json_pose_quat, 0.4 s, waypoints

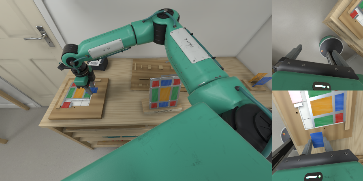R 552 15 103, 0 0 -100, 89 -46 0, 39. L 384 402 274, 0 0 -100, 0 -100 0, 110. Base. Head -28 52. Camera 121 -33 549, 54 -29 -79, -47 -88 0
{"right": {"position": [0.552, 0.015, 0.103], "rotation": [0.001, 0.854, 0.520, -0.001], "gripper": 0.039}, "left": {"position": [0.384, 0.402, 0.274], "rotation": [0.001, 1.000, 0.000, -0.001], "gripper": 0.110}, "base": [0.000, 0.000, 0.000], "head": [-0.489, 0.903]}

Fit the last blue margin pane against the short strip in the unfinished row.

{"right": {"position": [0.550, 0.099, 0.071], "rotation": [-0.001, 0.852, 0.523, 0.002], "gripper": 0.029}, "left": {"rotation": [0.000, 1.000, 0.000, -0.001]}}
